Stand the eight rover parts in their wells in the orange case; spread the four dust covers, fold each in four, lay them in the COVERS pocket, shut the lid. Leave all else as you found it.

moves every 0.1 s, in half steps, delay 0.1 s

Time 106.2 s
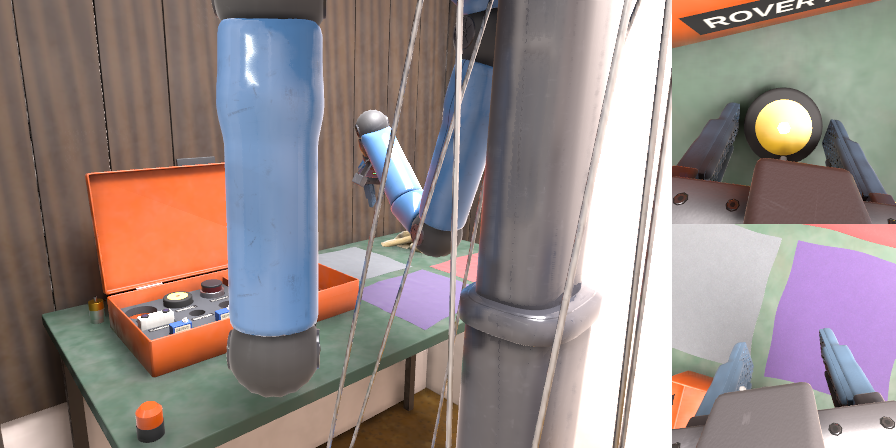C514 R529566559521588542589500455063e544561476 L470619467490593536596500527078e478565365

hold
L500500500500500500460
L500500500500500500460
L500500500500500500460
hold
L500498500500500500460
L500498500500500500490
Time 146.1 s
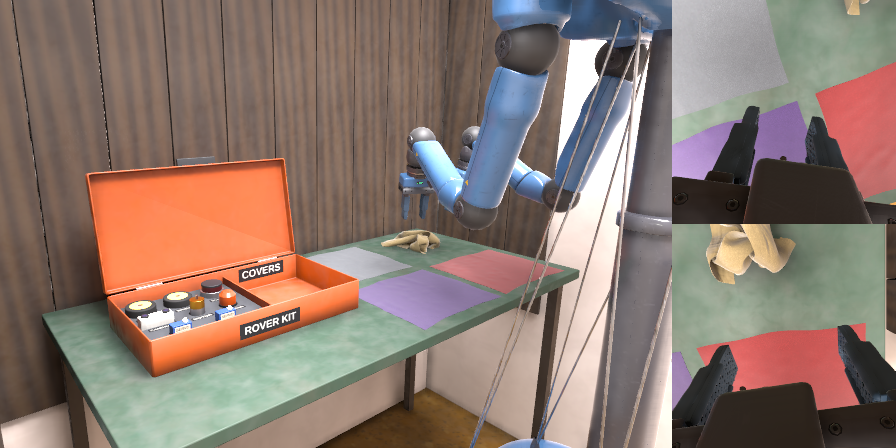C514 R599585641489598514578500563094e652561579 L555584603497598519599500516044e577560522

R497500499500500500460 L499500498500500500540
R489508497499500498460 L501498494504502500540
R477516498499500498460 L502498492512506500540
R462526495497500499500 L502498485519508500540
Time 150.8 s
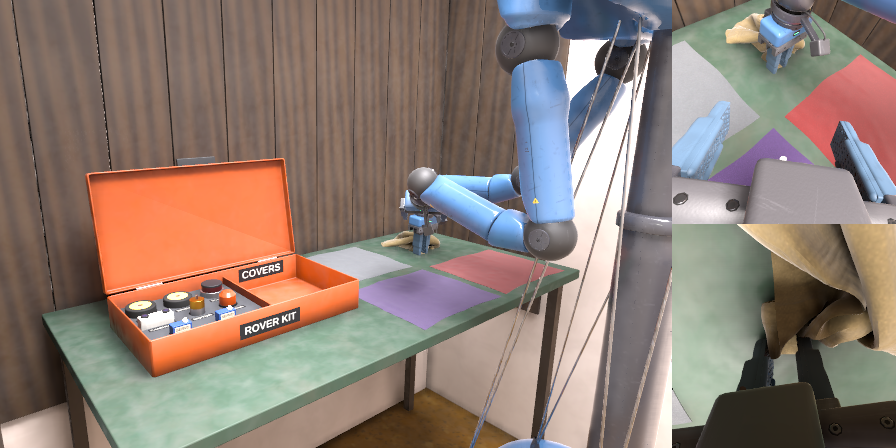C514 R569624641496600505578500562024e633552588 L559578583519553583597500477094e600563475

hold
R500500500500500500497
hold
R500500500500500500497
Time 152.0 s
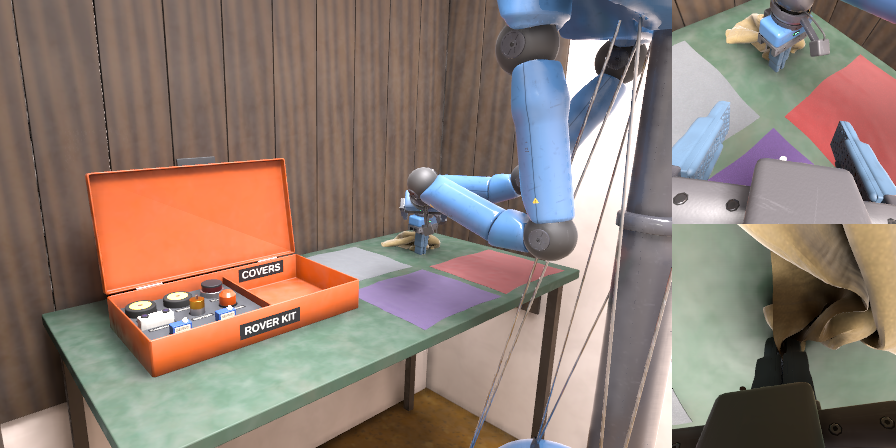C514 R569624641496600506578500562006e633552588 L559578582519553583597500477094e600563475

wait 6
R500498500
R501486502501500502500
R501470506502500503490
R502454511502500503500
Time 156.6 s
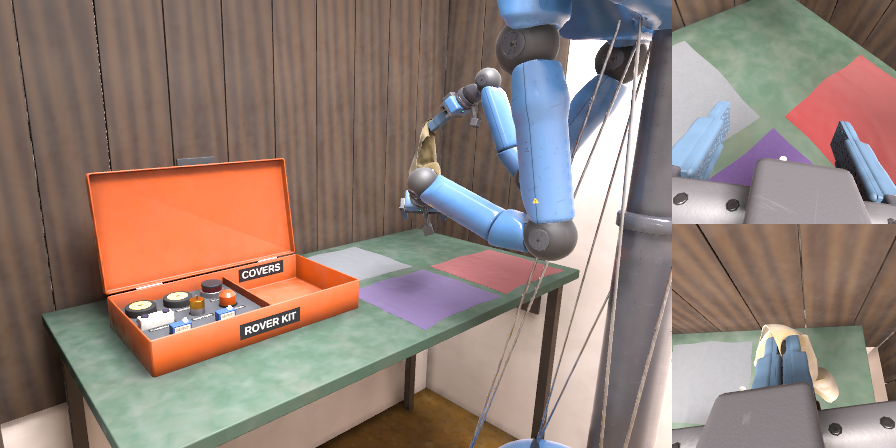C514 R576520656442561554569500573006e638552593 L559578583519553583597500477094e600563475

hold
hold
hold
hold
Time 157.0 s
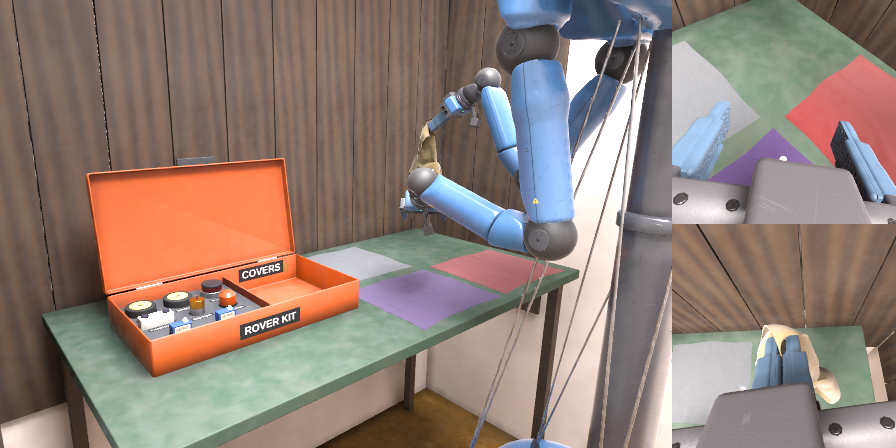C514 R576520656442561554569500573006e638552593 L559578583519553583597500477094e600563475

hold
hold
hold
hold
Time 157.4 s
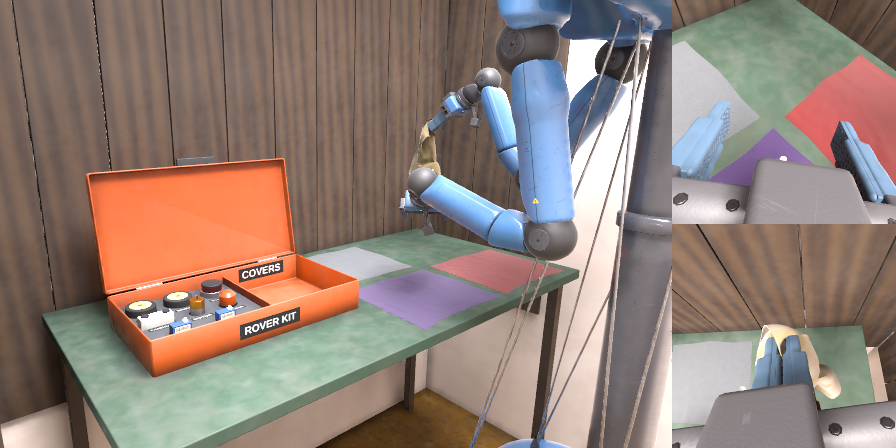C514 R576520656442561554569500573006e638552593 L559578583519553583597500477094e600563475

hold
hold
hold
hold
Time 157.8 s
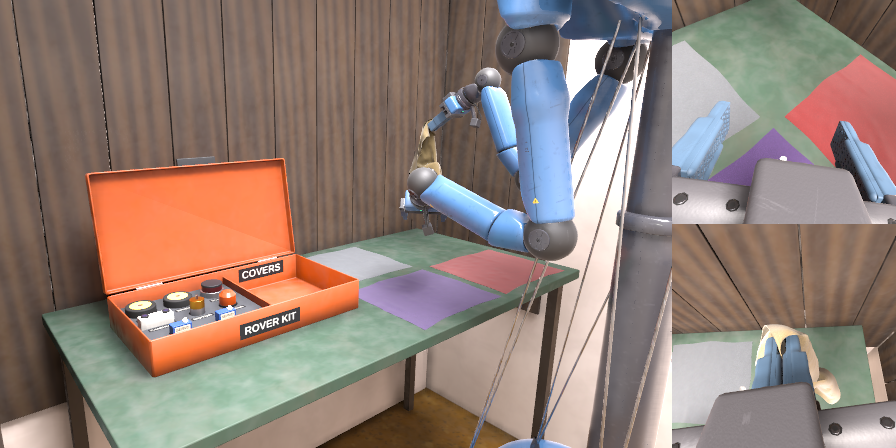C514 R576520656442561554569500573006e638552593 L559578583519553583597500477094e600563475

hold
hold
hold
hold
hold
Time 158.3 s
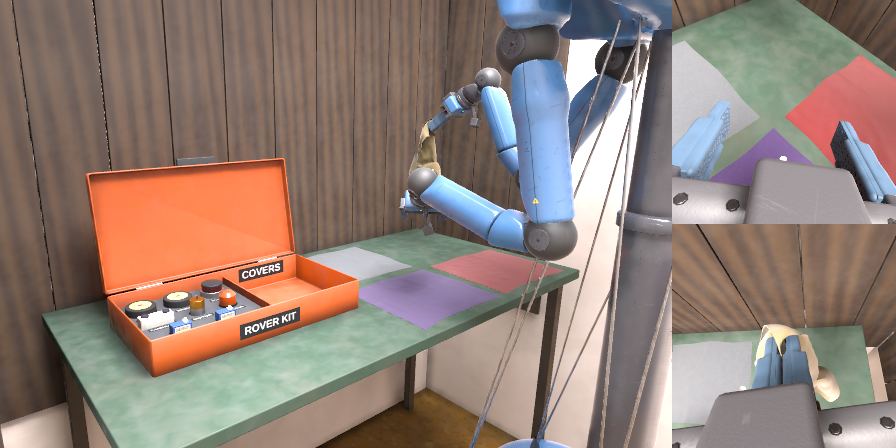C514 R576520656442561554569500573006e638552593 L559578583519553583597500477094e600563475

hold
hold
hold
R500498500500496500500
R500498500501490502500
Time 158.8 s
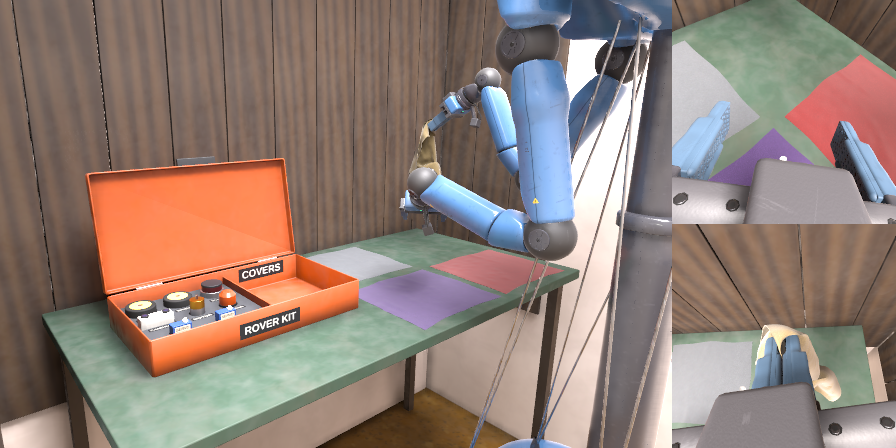C514 R576520656442561554569500573006e638552593 L559578583519553583597500477094e600563475

R500500500502486503500
R500500500502484503500
R500500500502480503500
R500500500502476503500
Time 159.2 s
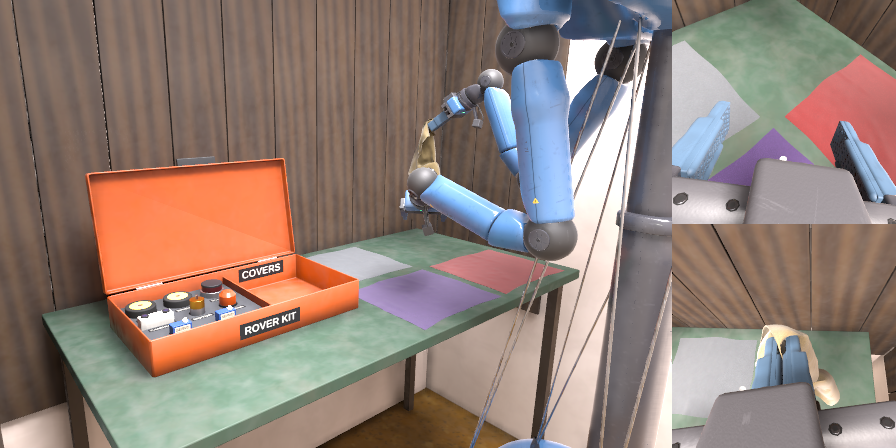C514 R576520656436560549561501579006e640553594 L559578583519553583597500477094e600563475

R500500500502476503500
R500498500502476503500
R500498500502476503500
R500500500503476505500
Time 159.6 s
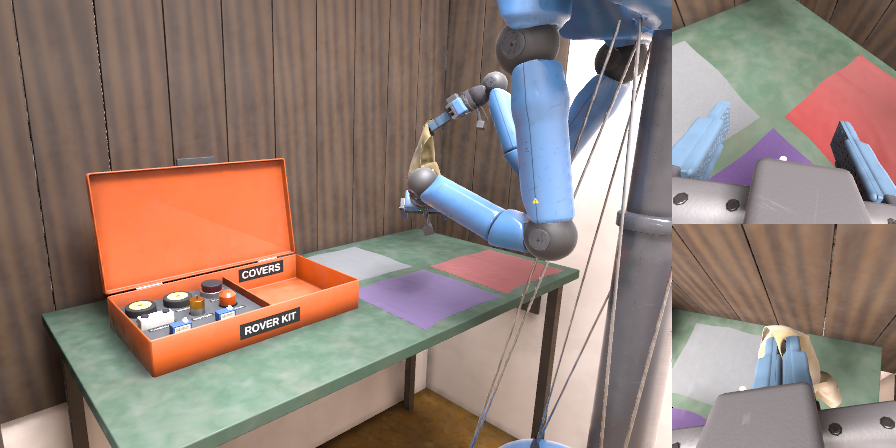C514 R575520656427557537546500589005e644553597 L559578583519553583597500477094e600563475

R502500499500478504500
R502500499500478504500
R500500500502476503500
R500498500502476503500
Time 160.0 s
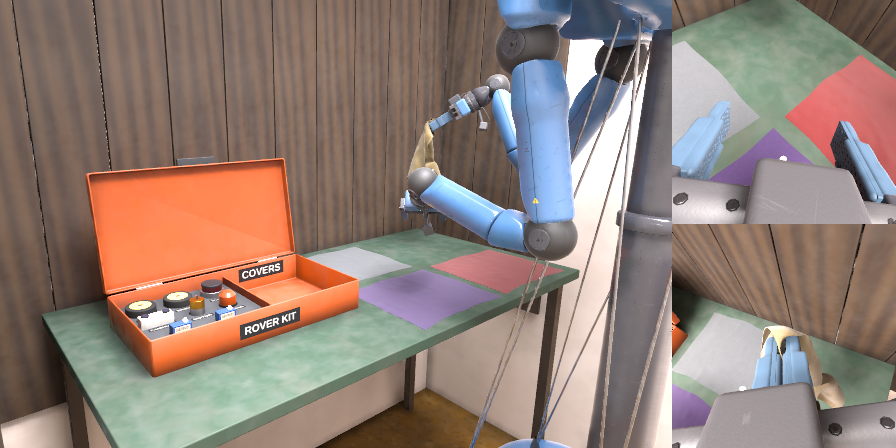C514 R576520656420554524529501596005e646552600 L559578583519553583597500477094e600563475

R500498500499476503500
R500500500499476503500
R500500500499476503500
R502498499499478503500
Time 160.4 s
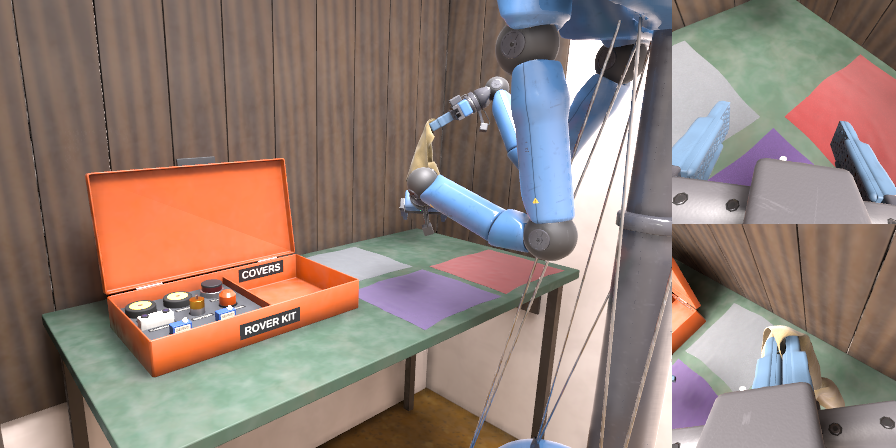C514 R576520656415552509511501599005e648550604 L559578583519553583597500477094e600563475

R502498499501480502500
R500500500501482502500
R500500500499486503500
R500500500499488503500
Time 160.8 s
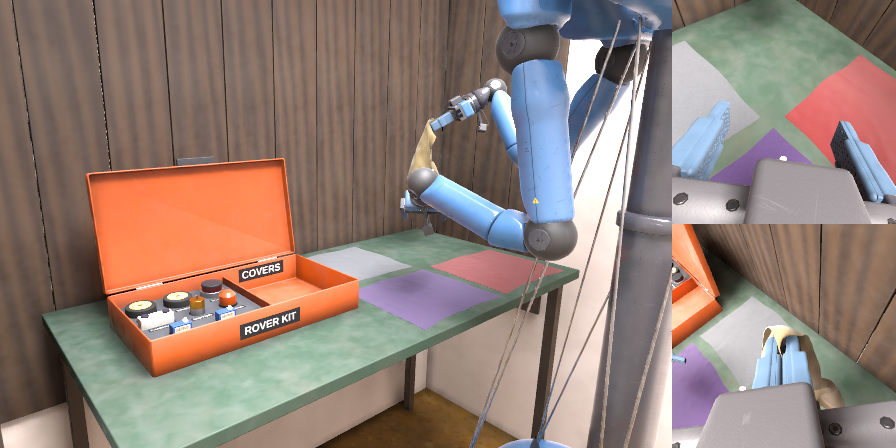C514 R576520656414551496495500600005e648548608 L559578583519553583597500477094e600563475

R500500500500492500500
R502500499500494500500
hold
hold
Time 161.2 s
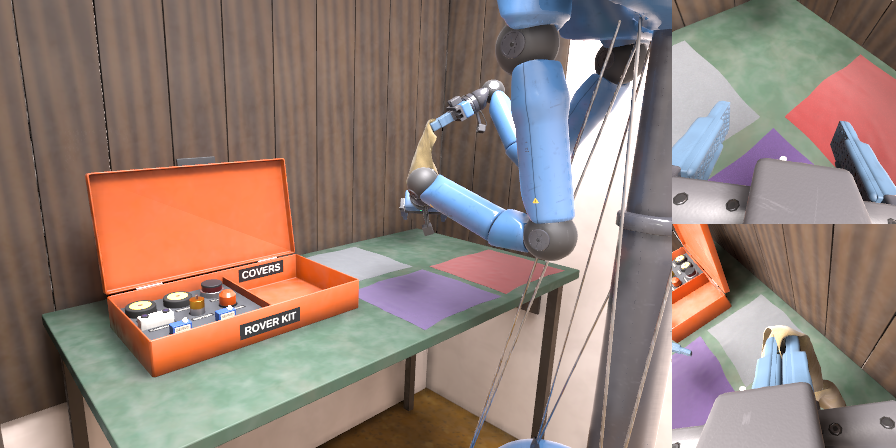C514 R576520656414550489488501599005e648547609 L559578583519553583597500477094e600563475

R499498498
hold
hold
hold
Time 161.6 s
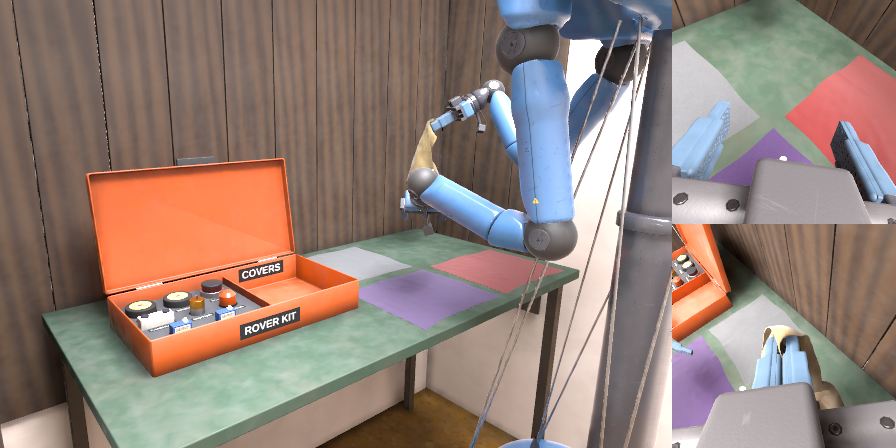C514 R576520656414550489488500599005e648547609 L559578583519553583597500477094e600563475

hold
L502498515503504498466
L501498532506508499500
L501496551510512496500
L501496567512516493500
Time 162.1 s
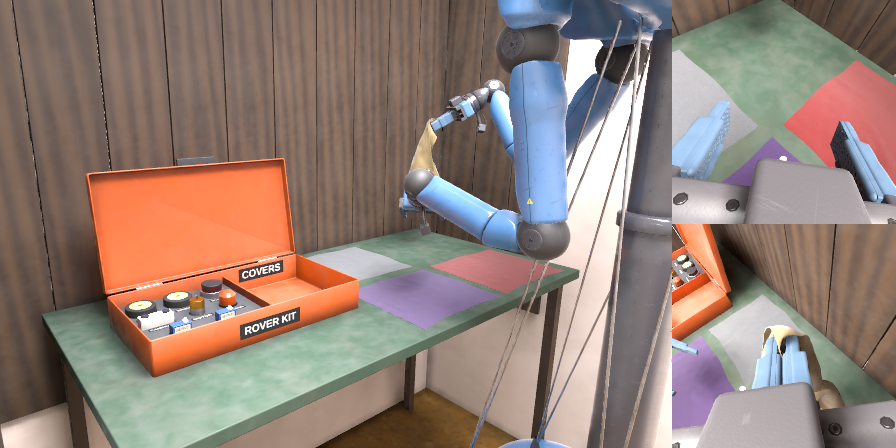C514 R576520655414550489488500599005e648547609 L559578587524550583596500473093e597564478

L500496580514520492500
L501494589515522493500
L502492591516522492500
L503492589516522492500
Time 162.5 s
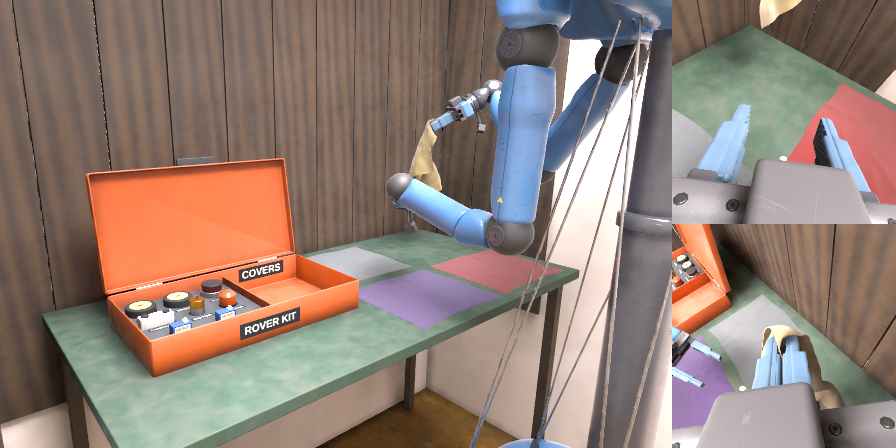C514 R576520656414550489488500599005e648547609 L560577606539539583591498458060e586565491

L501492586516522492500
L500494584515522493500
L499494575513518494500
L501494567513516494500
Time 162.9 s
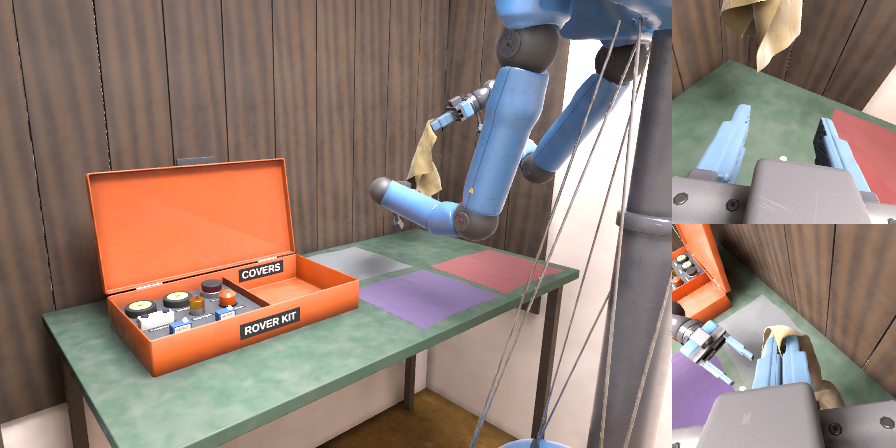C514 R576520656414550489488500599005e648547609 L560575625555527579582498443060e573563510

L500496554511514495500
L500496542507510496500
L501496532505508497500
L500496523504506500500
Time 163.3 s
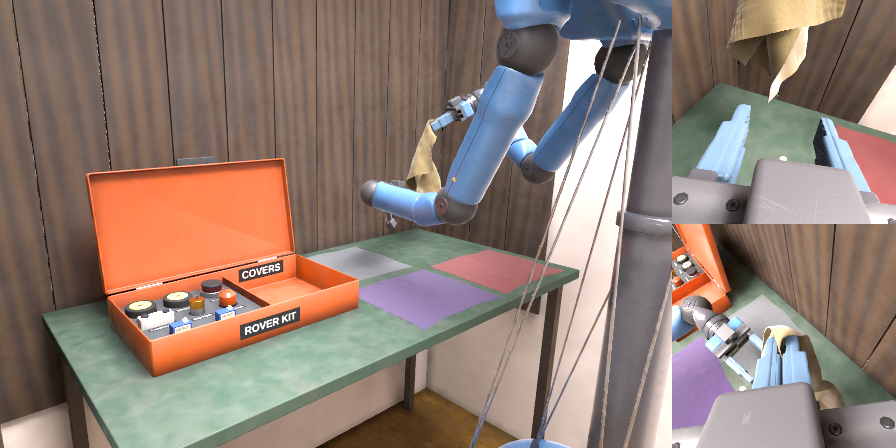C514 R576520656414550489488501599005e648547609 L560575637563519575576499435060e566557524

hold
L501500502
hold
hold
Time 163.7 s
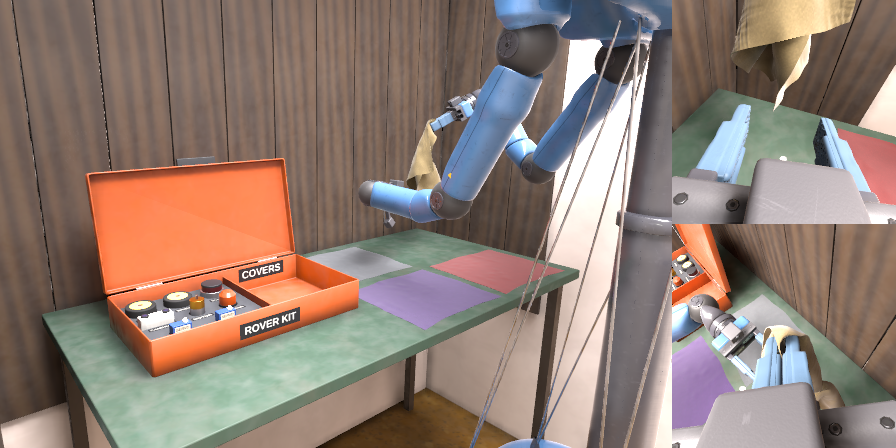C514 R576520656414550489488501599005e648547609 L560574639565518574575501434060e564555528

L507502507502500499485
L514504519
L521506527499500498500
L525506534
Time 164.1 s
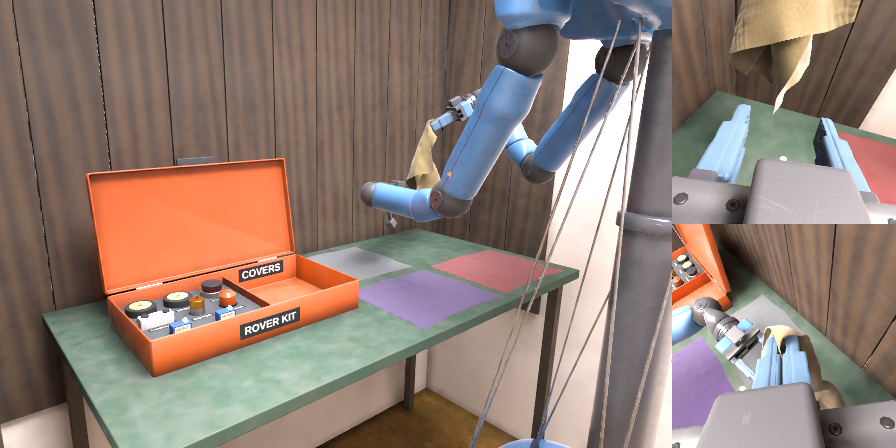C514 R576520656414550489488500599005e648547609 L563575642565517574575500434060e564554529

L528506534
L527506533
L523506530
L521506527
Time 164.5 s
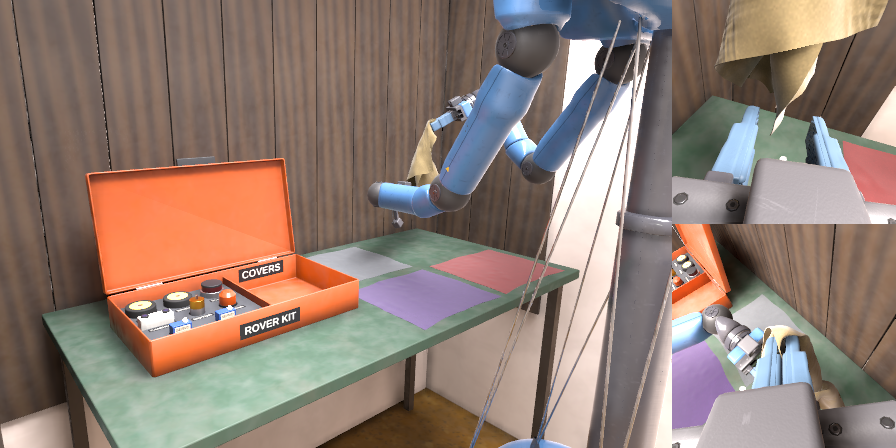C514 R576520656414550489488501599005e648547609 L569577649565517574575500434045e564552534

L514504519
L512502512
L506500506
L501500502
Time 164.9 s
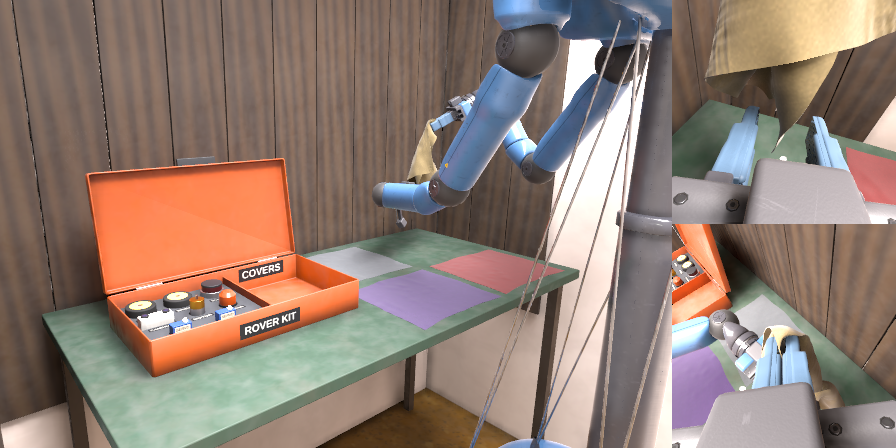C514 R576520656414550489488501599005e648547609 L572578653565517574575500434045e565549538

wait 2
L500500500500500500460
L500500500500500500460
L500498500500500500460
L501498497500500500463
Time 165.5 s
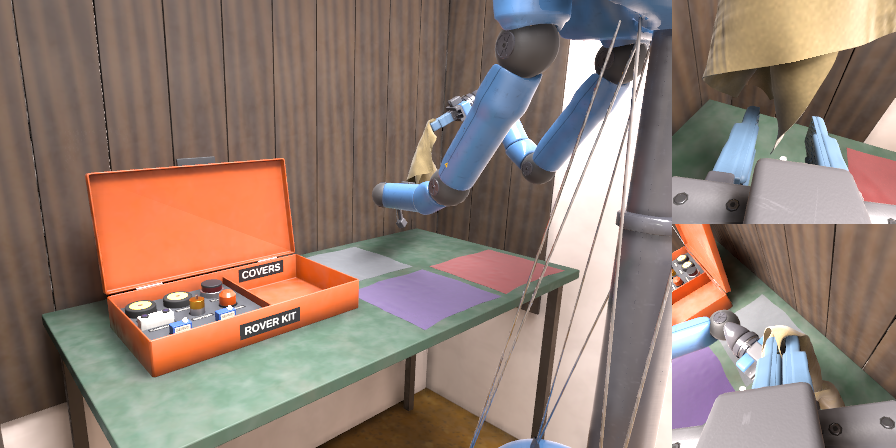C514 R576520656414550489488501599005e648547609 L572578653565517574575500434037e565549539

L501500497
hold
hold
hold
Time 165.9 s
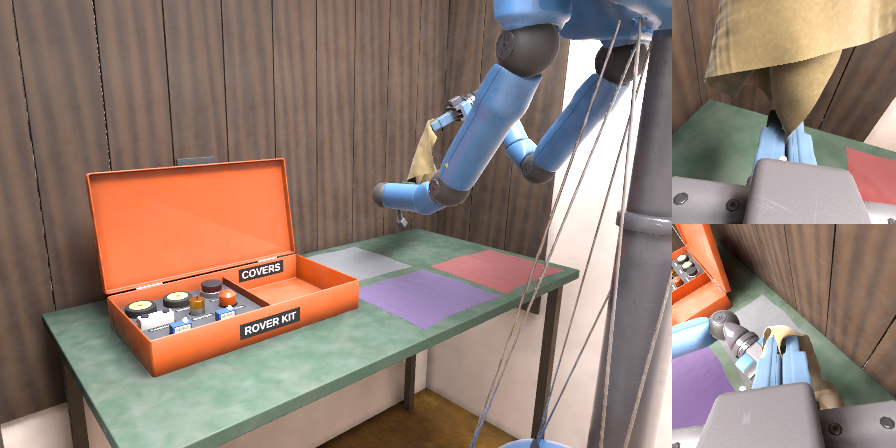C514 R576520656414550489488501599005e648547609 L572578653565517574575500434006e565549539

hold
hold
hold
hold
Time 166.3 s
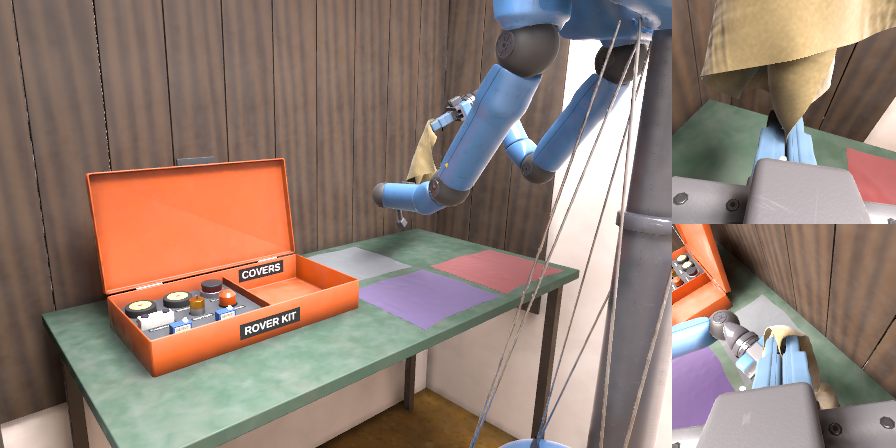C514 R576520656414550489488501599005e648547609 L572578653565517574575500434006e565549539

hold
hold
hold
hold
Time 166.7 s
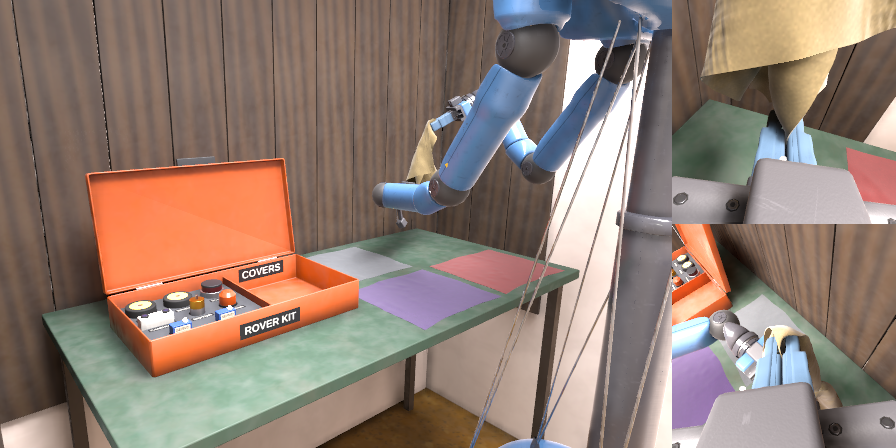C514 R576520656414550489488501599005e648547609 L572578653565517574575500434006e565549539

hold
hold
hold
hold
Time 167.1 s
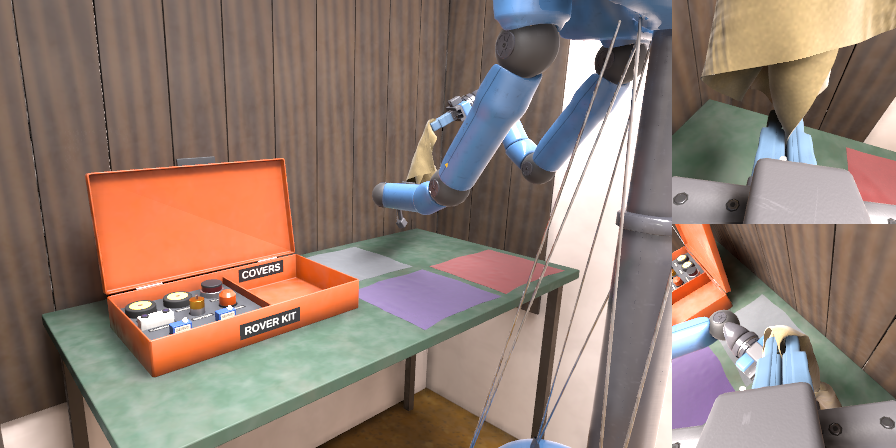C514 R576520656414550489488501599005e648547609 L572578653565517574575500434006e565549539

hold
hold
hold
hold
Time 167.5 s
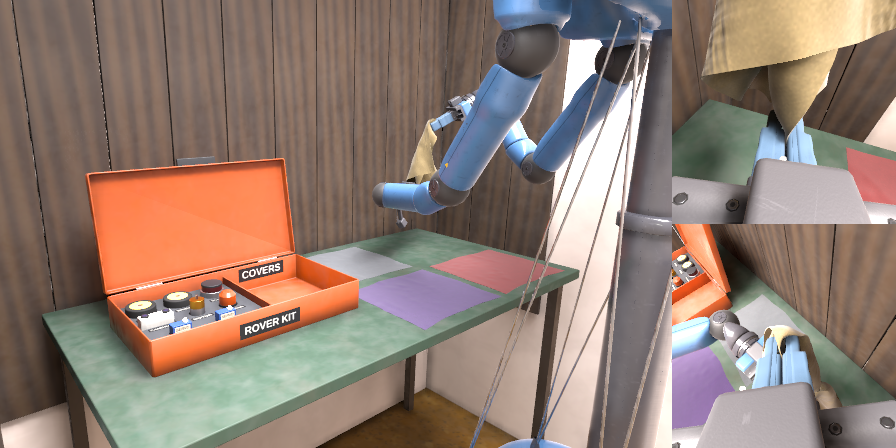C514 R576520656414550489488501599005e648547609 L572578653565517574575500434006e565549539

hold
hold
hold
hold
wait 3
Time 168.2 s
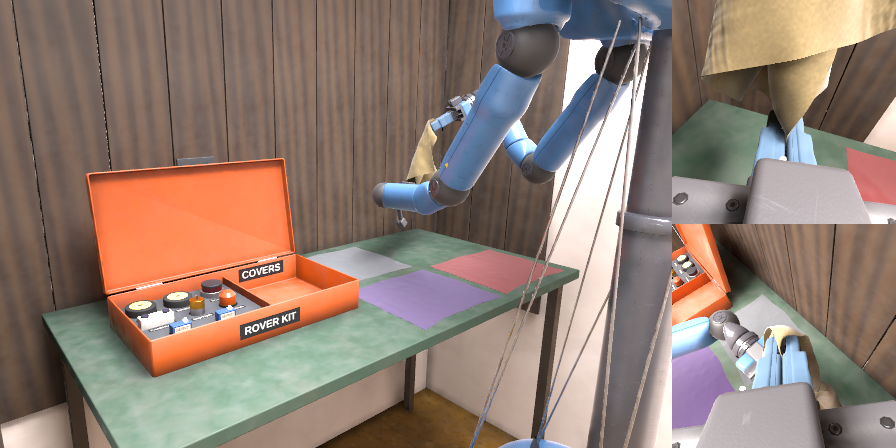C514 R576520656414550489488501599005e648547609 L572578653565517574575500434006e565549539

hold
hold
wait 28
R506500501 L492492491499498506500
R512502500 L485482479500494512500
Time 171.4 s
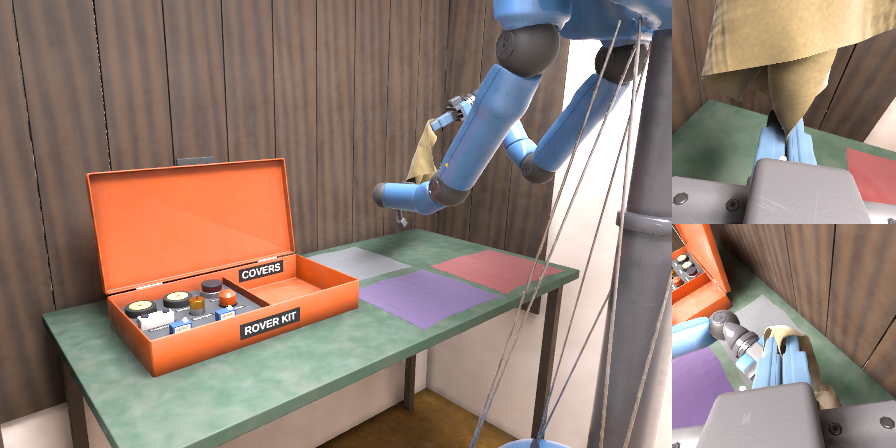C514 R576520656414550489488501599005e648547609 L572577653565517574575500434006e565549539

R516504499501498502500 L476472468500490519500
R521504499 L469466458500490526500
R526506500499498503500 L465460451499488529500
R532510502499498503500 L461458449499486529500
